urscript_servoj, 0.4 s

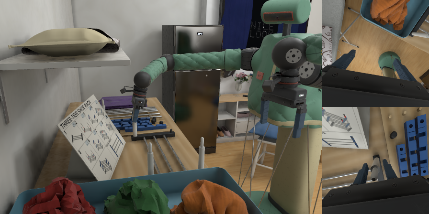R joints 85 38 -89 101 -107 82 -114, 838 -124 124, 24 -1 -97, -5 -100 0, 42. L joints 14 111 -12 123 109 -82 34, 529 562 305, 0 0 -100, 13 -99 0, 110. Torso joints 619. Base. Camera 1060 1151 590, -27 -92 -30, -96 28 -1
servoj([1.4831, 0.6691, -1.5589, 1.7575, -1.8722, 1.4370, -1.9834]) # right
rq_move(157) # right
servoj([0.2459, 1.9313, -0.2015, 2.1411, 1.8941, -1.4281, 0.5928]) # left
rq_move(0) # left
set_torso([0.619])
set_base([0.000, 0.000, 0.0000])

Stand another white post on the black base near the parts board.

servoj([1.4931, 0.6686, -1.5523, 1.7565, -1.8618, 1.4476, -1.9871]) # right
set_base([0.000, 0.000, -0.0004])
